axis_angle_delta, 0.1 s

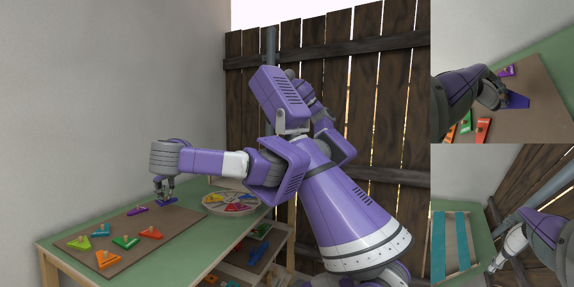R 474 -409 436, 0 0 -100, 87 -50 0, 96, tips 15 -12 123, 21 106 124, 4 106 125, -13 107 122. L 536 307 100, 0 3 -100, -84 -55 -2, 8, tips 15 -32 124, 24 -56 125, 6 -54 126, -10 -40 63. Base. Camera -342 800 469, 74 -66 -14, -67 -74 -2

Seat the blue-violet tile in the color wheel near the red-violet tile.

right position: 0.0 0.0 0.0; thumb: 0.0 0.0 0.0; index: 0.0 0.0 0.0; middle: 0.0 0.0 0.0; ring: 0.0 0.0 0.0
left position: -1.0 -3.1 0.1; rotation: 0.00 0.00 -1.00 17.0; gripper: 0.0; thumb: 0.0 -0.3 -0.1; index: 0.0 0.1 -0.1; middle: 0.0 0.1 -0.1; ring: 0.0 0.0 0.1
base: 0.0 0.0 0.0
